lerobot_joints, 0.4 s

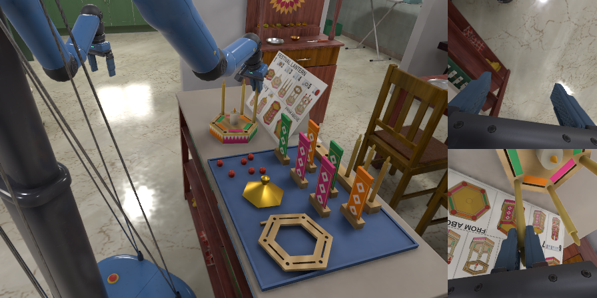R joints -3 37 54 -4 -67 9, 741 -188 1014, 42 -3 -91, 8 100 0, 14. L joints 27 17 96 0 -114 -27, 482 418 1045, 0 0 -100, 0 100 0, 94. Torso joints 845. Base. Camera -376 -631 1535, 72 38 -57, 49 -87 3
{"right_j1.pos": -3.5, "right_j2.pos": 37.4, "right_j3.pos": 54.4, "right_j4.pos": -3.6, "right_j5.pos": -67.1, "right_j6.pos": 9.0, "right_grip.pos": 15, "left_j1.pos": 26.7, "left_j2.pos": 17.5, "left_j3.pos": 96.1, "left_j4.pos": 0.0, "left_j5.pos": -113.7, "left_j6.pos": -26.7, "left_grip.pos": 100, "t1.pos": 845.1, "forward.pos": 0.0, "left.pos": 0.0, "turn_left.pos": 0.0}

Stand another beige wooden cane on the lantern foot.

{"right_j1.pos": -3.4, "right_j2.pos": 38.4, "right_j3.pos": 47.4, "right_j4.pos": -3.8, "right_j5.pos": -61.1, "right_j6.pos": 9.3, "right_grip.pos": 0, "left_j1.pos": 26.6, "left_j2.pos": 17.7, "left_j3.pos": 95.8, "left_j4.pos": -0.1, "left_j5.pos": -113.6, "left_j6.pos": -26.6, "left_grip.pos": 100, "t1.pos": 844.8, "forward.pos": 0.0, "left.pos": 0.1, "turn_left.pos": 0.0}
